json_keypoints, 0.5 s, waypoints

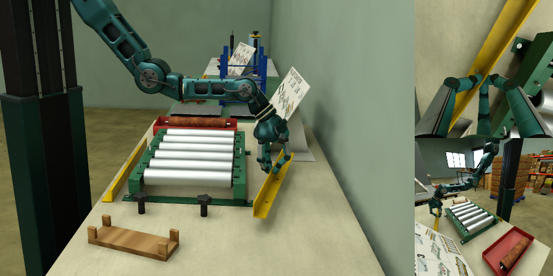R 586 232 74, 5 2 -100, -96 -26 -6, 0, tips 0 -11 151, 5 3 151, -5 3 151. Base. Camera 1078 -813 551, -53 78 -32, 82 57 1
{"arm": {"points": [579.8, 229.9, 194.2, 596.0, 234.7, 75.0, 576.7, 229.6, 73.8], "thumb": [0.0, -11.3, 151.4], "index": [5.2, 3.0, 150.7], "middle": [-5.1, 2.9, 151.5]}, "base": [0.0, 0.0, 0.000]}

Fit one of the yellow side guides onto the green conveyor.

{"arm": {"points": [578.9, 230.6, 212.2, 614.3, 239.7, 94.2, 558.4, 224.6, 90.6], "thumb": [0.0, 17.6, 131.3], "index": [-28.6, -16.7, 117.6], "middle": [27.5, -15.8, 118.0]}, "base": [-0.1, 0.0, 0.000]}
